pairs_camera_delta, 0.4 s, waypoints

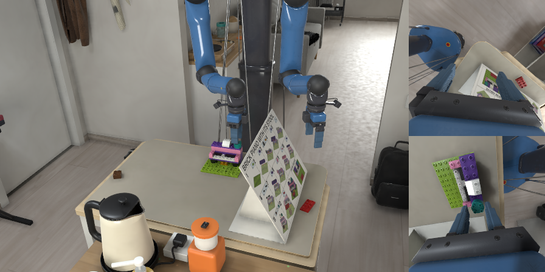R 133 8 1628, 5 87 49, 38 -47 80, 37. L 426 8 1548, 6 87 49, 8 48 -87, 94. Base. Camera 938, -6 -87 -49

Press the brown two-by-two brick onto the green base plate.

R: position x=-80 y=-4 z=-14 rotation rx=+1.3 ry=+19.8 rz=+11.1 | L: position x=+0 y=+0 z=+0 | base forward=+0 left=+0 turn_left=+0.0
